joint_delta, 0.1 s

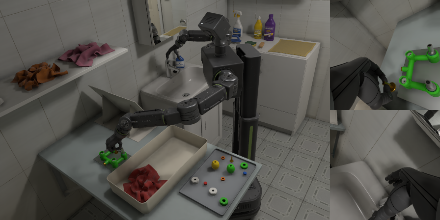R joints 92 131 -82 127 -100 64 -155, 273 -536 207, 0 0 -100, 90 -43 0, 81, tips 13 -10 103, 18 89 104, 3 90 105, -11 90 102, -24 88 86. L joints 94 45 -104 64 81 -47 29, 688 338 131, 0 0 -100, -100 -5 0, 0, tips 14 -29 91, 16 -46 92, 5 -37 56, -8 -35 50, -18 -34 45. Torso joints 741. Base. Camera 431 1400 1038, -2 -83 -55, -99 10 -11

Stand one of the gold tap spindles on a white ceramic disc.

Rt500500500 L467449501432494520515501t500497499i501503498m500500501r500500500l500500500 B500500500
